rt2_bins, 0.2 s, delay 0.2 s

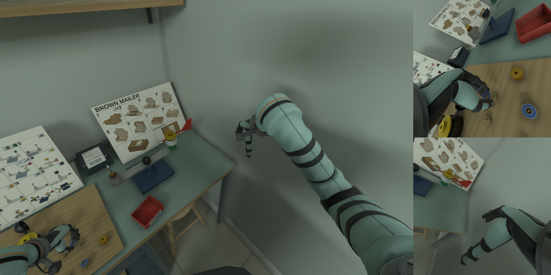R 452 -215 302, -1 0 -100, 100 -2 -1, 81, tips 13 -10 103, 18 89 104, 3 90 105. L 349 374 55, 0 0 -100, -100 8 0, 15, tips 14 -22 105, 20 -49 106, 6 -50 105. Base. Camera 100 -16 685, 72 -15 -68, -20 -98 1

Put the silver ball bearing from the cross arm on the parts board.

0 128 128 128 128 128 128 0 128 128 128 128 128 128 128 128 128 133 128 117 128 128 128 253 127 127 128 128 128 128 128 128 128 128 128 128
